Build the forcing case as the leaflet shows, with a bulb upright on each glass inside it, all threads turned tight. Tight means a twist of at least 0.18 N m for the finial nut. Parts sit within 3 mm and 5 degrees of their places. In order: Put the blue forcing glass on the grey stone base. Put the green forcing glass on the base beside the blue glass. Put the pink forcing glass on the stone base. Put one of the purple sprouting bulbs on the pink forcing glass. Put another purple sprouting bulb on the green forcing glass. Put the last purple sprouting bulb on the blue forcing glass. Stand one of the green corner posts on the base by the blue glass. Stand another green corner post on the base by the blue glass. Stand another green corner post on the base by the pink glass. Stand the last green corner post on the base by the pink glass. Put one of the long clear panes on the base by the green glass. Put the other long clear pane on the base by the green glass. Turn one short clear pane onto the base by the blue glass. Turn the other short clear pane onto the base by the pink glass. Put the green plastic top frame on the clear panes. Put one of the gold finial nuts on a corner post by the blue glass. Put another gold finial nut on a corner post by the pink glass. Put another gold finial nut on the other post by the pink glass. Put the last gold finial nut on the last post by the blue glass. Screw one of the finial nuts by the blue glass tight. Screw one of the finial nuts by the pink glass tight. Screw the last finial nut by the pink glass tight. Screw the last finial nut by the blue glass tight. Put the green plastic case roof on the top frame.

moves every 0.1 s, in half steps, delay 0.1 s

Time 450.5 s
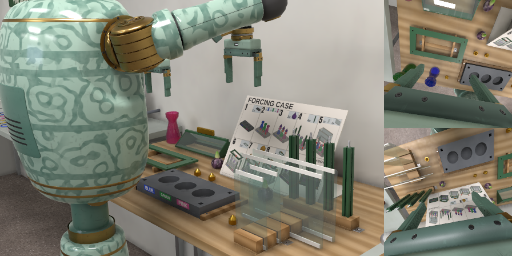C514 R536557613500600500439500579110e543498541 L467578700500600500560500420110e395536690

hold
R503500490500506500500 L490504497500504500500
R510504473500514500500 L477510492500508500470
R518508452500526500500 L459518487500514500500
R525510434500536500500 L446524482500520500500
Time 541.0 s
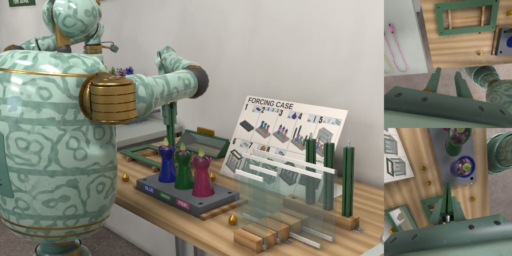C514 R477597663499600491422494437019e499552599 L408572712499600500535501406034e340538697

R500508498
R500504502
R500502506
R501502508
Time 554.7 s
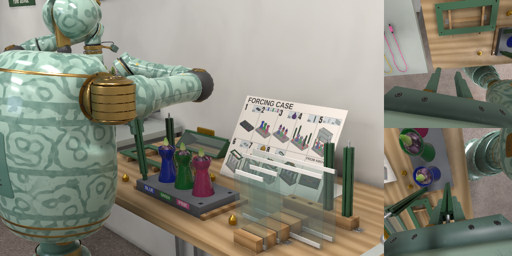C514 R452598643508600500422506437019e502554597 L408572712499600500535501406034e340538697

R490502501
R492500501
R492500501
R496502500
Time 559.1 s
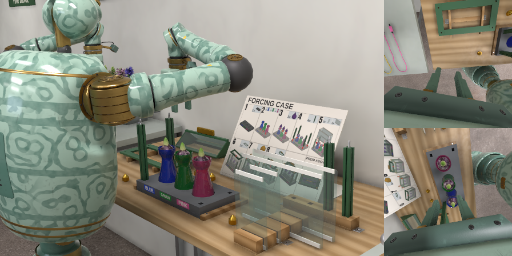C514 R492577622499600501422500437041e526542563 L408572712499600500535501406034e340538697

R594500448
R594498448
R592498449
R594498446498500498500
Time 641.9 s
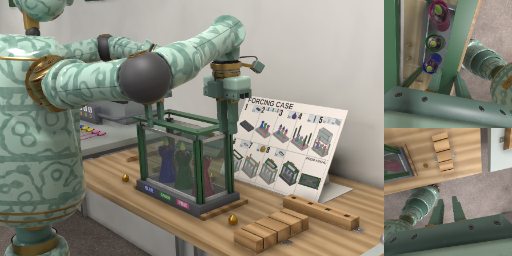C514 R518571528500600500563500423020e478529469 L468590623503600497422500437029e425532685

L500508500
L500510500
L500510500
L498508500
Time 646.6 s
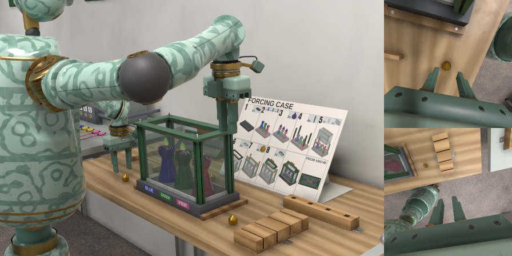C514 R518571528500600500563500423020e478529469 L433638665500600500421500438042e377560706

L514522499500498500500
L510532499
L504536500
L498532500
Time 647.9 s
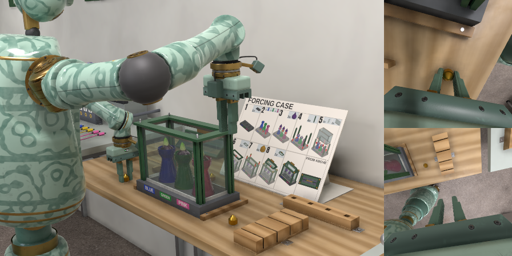C514 R518571528500600500563500423020e478529469 L435648665500600500422500438024e380565704

L500484500500500500495
L500472500
L500470500
L498474498
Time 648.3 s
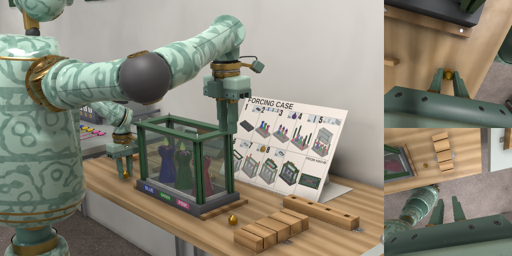C514 R518571528500600500563500423020e478529469 L435644665500600500422500437024e380563705

L500484498
L500494500
hold
hold
L500474500
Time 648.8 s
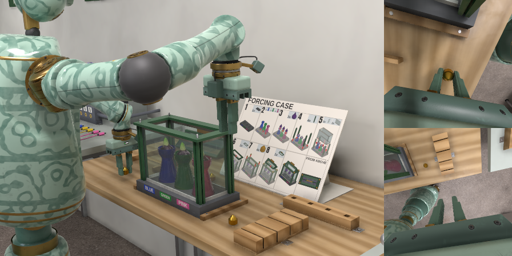C514 R518571528500600500563500423020e478529469 L435642665500600500422500438024e379562705

L500444498
L502416496
L504402494
L507392491
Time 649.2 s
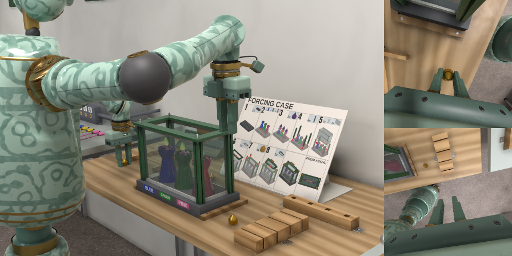C514 R518571528500600500563500423020e478529469 L435631665500600500422501437024e379557707

L511390485
L516390479
L520394474
L528396468
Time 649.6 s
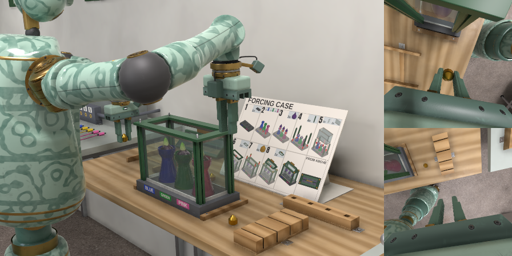C514 R518571528500600500563500423020e478529469 L438608662500600500422501437024e381545708

L535402459
L542412449498500500500
L548422442
L546440442
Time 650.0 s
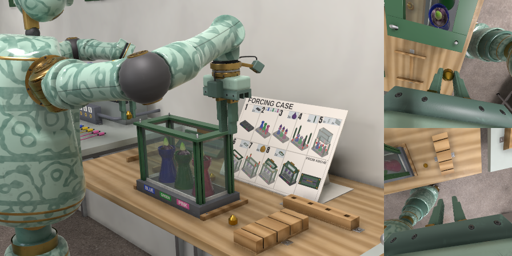C514 R518571528500600500563500423020e478529469 L445587654500600500422500437024e393532705

L540464449
L529498464
L518524478
L507534489
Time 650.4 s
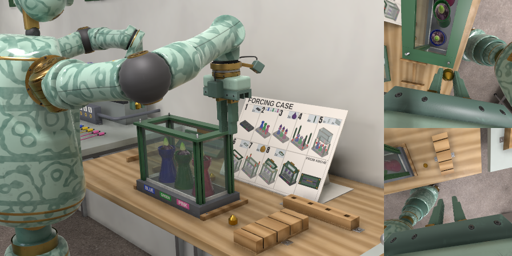C514 R518571528500600500563500423020e478529469 L453580643500600500422500437024e406526699

L502530496
L500518498
L498506500
hold
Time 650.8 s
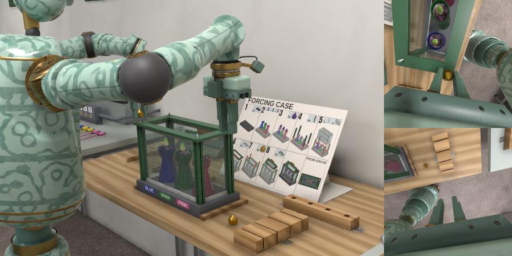C514 R518571528500600500563500423020e478529469 L454586642500600500422500437024e408530698

hold
hold
L500500500
L502504502
L500506502502502500500
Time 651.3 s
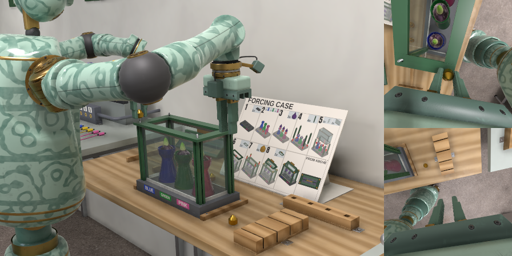C514 R518571528500600500563500423020e478529469 L454586642500600500422500437024e408530698

L500506500
L498506498
L498506500
L500508500
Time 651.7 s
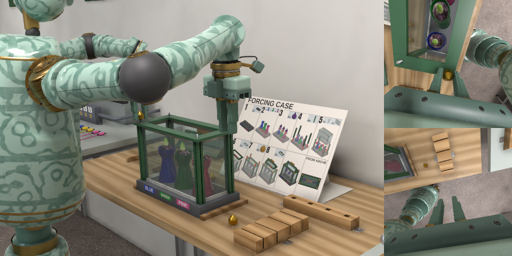C514 R518571528500600500563500423020e478529469 L455587642500600501421501438024e408531698

L500508500
hold
L498498500
hold
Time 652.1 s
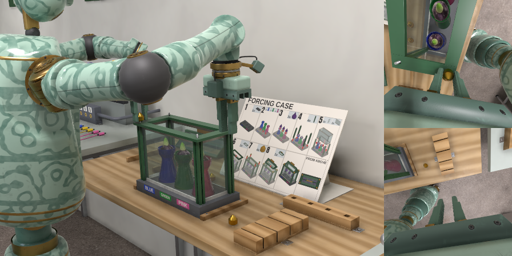C514 R518571528500600500563500423020e478529469 L455589642500600501421501438024e408531698

hold
hold
hold
hold
R499516514500510500500 L500500500500500500512
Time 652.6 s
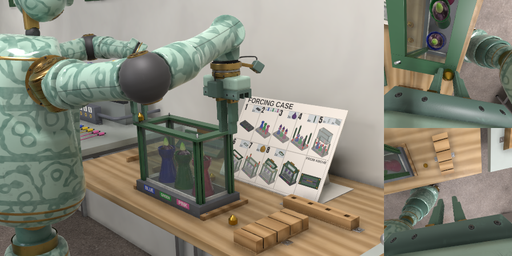C514 R518571528500600500563500423020e478529469 L455589642500600501421501438024e408531698

R502534530500524500522 L500496500
R504554548500536500500 L500474500
R505568560500544500500 L498452502
R503576566500550500500 L493444511
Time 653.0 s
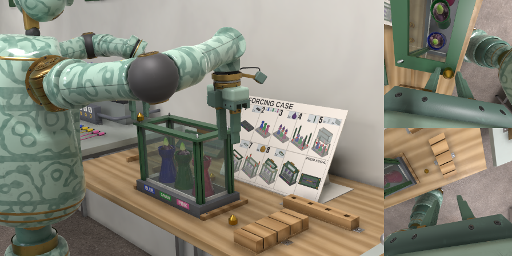C514 R519579536500600499547499412042e482530472 L455585642500600501421501438036e408530698

R506580570502554500500 L486446527
R506584572502554498500 L474456554
R506584570502554498500 L462466575
R505588568502552498500 L455476590
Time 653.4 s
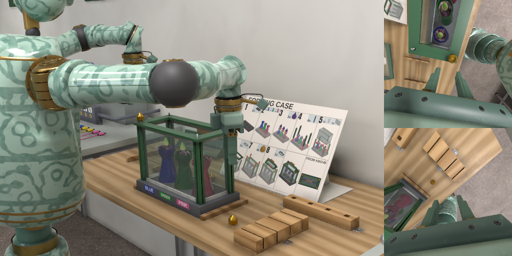C514 R521597550500600499510499401042e490534483 L451575650500600501422501438036e401523701

R503590562500548500500 L453484594500500500500
R504596554500542500500 L451492596
R504598548502536498500e516548551 L451496596
R503598536502528498500e510548545 L451500596
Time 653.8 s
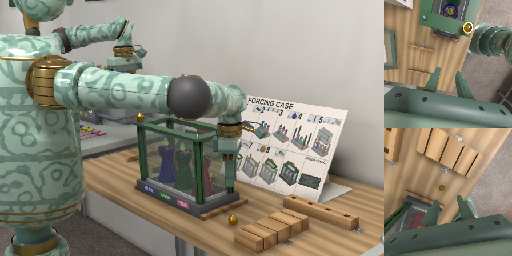C514 R522617563499600499476499403042e497544496 L441572671501600500422500438036e381525708

R502592524502518498500 L453500596
R501574512500510498500 L451500596
R502552504 L451502596
R502526500500502498500 L453502592
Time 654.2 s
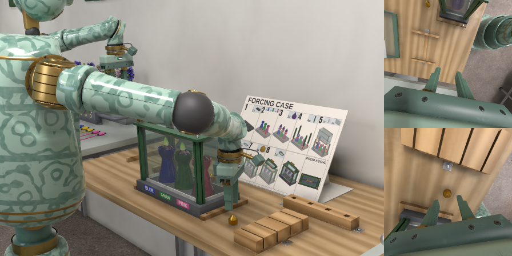C514 R522635568500600499465499406042e498554504 L431571691500600500422500438036e363529709

L458500584
R500498500502500500500 L467500565
L478500546
L490500523
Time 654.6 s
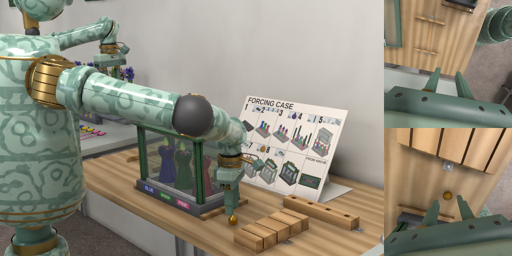C514 R522637568500600500464500407042e498556505 L423572707500600500422500438036e352532708

L497500508
hold
hold
R500512500
R502526500
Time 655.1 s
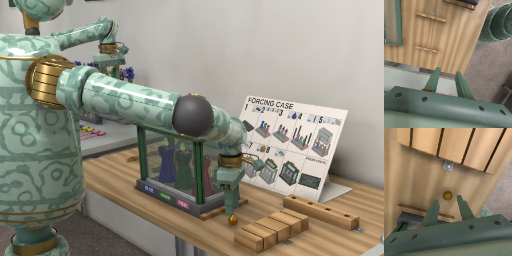C514 R522637568500600500464500407042e498556505 L423572709500600500422500438036e351533708

R500534500
R500536498
R500530500
R498524500
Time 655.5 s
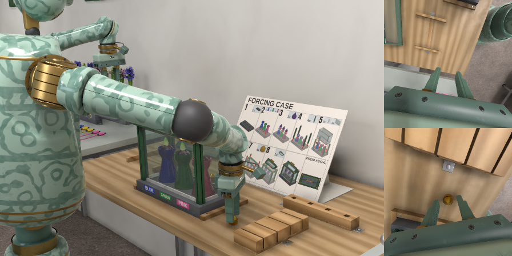C514 R523644568500600500464500407042e497559507 L423572709500600500422500438036e351533708

R498512500
hold
hold
R500498500500500500478
